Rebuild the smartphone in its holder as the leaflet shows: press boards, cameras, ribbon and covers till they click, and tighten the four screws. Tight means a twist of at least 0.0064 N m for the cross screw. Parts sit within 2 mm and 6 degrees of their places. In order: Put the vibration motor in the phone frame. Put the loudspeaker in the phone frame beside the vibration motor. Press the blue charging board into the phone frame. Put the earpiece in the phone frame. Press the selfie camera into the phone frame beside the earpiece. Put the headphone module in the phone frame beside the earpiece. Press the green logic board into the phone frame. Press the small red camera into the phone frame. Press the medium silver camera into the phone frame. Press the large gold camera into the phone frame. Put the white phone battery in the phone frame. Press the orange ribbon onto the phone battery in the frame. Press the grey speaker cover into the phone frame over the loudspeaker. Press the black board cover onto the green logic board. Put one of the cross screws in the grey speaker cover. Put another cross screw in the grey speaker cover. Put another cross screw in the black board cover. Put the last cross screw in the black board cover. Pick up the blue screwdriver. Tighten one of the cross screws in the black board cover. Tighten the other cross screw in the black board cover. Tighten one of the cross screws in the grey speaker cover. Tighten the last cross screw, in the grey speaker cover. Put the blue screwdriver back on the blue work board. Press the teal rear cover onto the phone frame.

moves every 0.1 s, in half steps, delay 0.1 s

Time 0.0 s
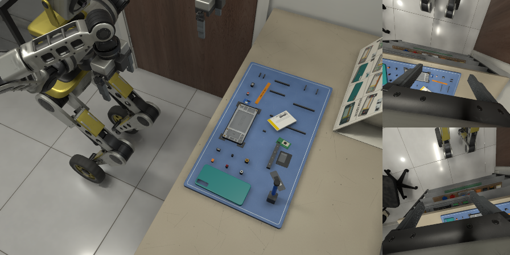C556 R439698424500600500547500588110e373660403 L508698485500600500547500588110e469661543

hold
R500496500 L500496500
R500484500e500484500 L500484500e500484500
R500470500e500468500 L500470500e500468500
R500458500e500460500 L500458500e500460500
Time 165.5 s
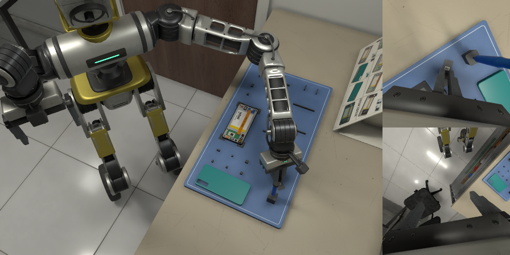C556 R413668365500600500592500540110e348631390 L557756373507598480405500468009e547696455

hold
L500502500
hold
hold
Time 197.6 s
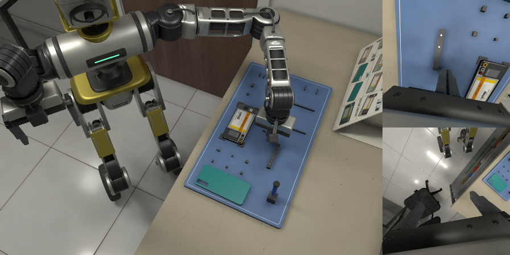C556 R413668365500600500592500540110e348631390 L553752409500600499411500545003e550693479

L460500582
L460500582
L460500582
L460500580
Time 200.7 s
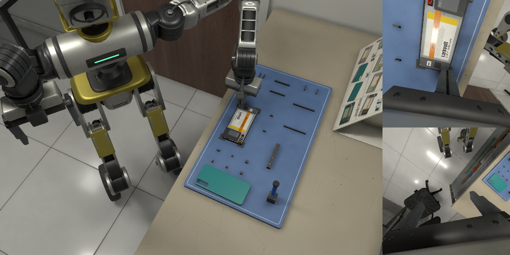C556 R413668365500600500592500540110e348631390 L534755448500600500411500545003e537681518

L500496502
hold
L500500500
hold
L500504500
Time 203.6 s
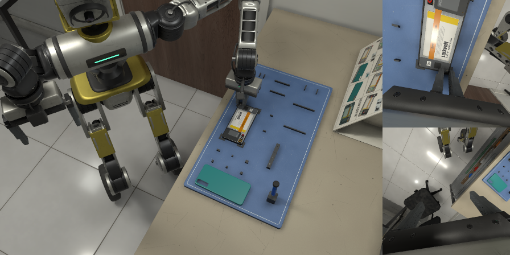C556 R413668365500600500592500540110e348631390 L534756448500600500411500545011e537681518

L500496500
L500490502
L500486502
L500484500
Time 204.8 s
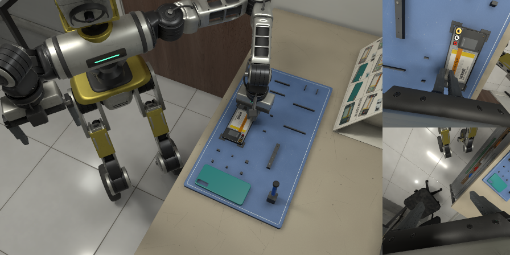C556 R413668365500600500592500540110e348631390 L543752427500600500410500545010e547688498

L535500409
L535500411e508512416
L532500418
L527498430
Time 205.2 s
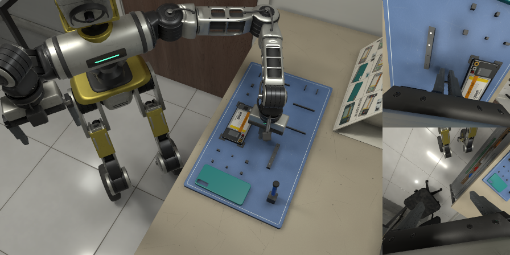C556 R413668365500600500592500540110e348631390 L550752407499600500410499545010e550692479

L522502449500502500500
L514504468
L508506481
L504504491498500498500
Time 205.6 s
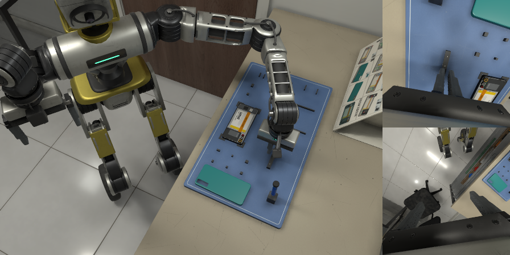C556 R413668365500600500592500540110e348631390 L555753395499600501411499545010e549694466

L502504498
L500502500
hold
hold
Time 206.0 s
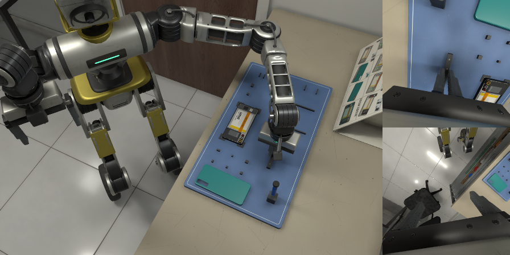C556 R413668365500600500592500540110e348631390 L555753394500600500411500545010e549694465

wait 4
L500506500
L500512500
L500510500
L500504500
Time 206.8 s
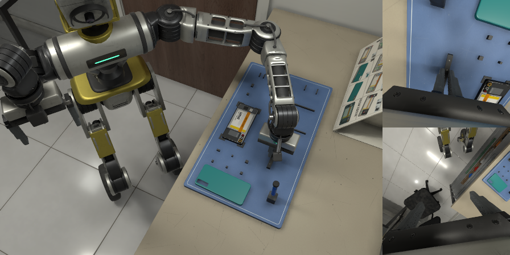C556 R413668365500600500592500540110e348631390 L555755393500600500411500545010e549695465

L500502500
L500502500500500500490
hold
hold
hold
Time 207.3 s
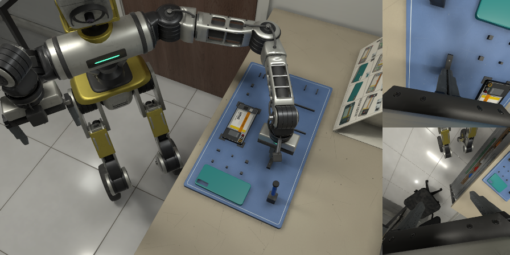C556 R413668365500600500592500540110e348631390 L555755393500600500411500545002e549695465

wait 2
L500492500
L498486502
L483484513
L466488528
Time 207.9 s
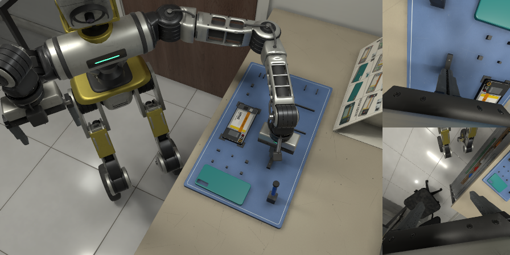C556 R413668365500600500592500540110e348631390 L555754394500600500411500545003e549694465

L451494546
L437500555
L432500558
L430500560
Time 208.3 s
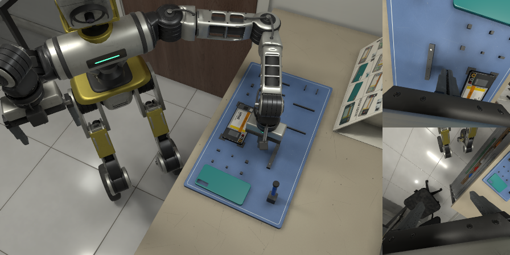C556 R413668365500600500592500540110e348631390 L545752403501600500411501545003e550693475

L430500560
L432500558
L441500552
L453502542
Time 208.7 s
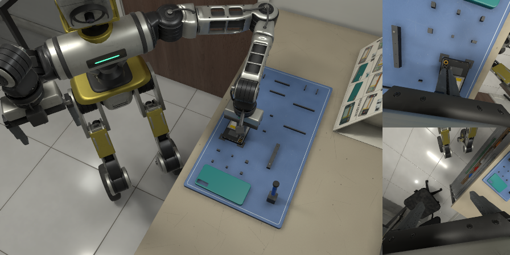C556 R413668365500600500592500540110e348631390 L529752416501600499411501545003e550692485

L468508529
L481512517
L490510508
L495506503
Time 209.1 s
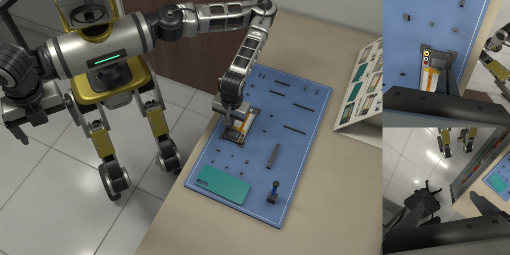C556 R413668365500600500592500540110e348631390 L522753423500600500411500545003e549691489

hold
hold
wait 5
L502502500
L502504500
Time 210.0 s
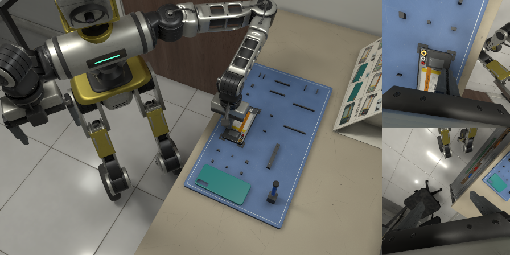C556 R413668365500600500592500540110e348631390 L521754423500600500411500545003e549692489

L500506500
L500506500
L500504500
L500504500
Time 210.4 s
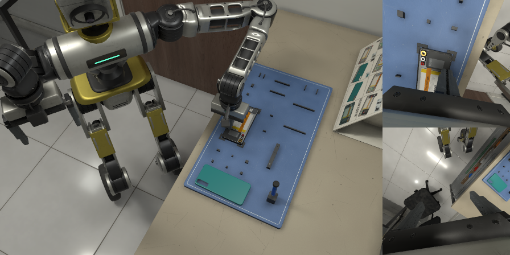C556 R413668365500600500592500540110e348631390 L521755423500600500411500545003e549692489

hold
hold
hold
L500500500500500500510
L500500500500500500507
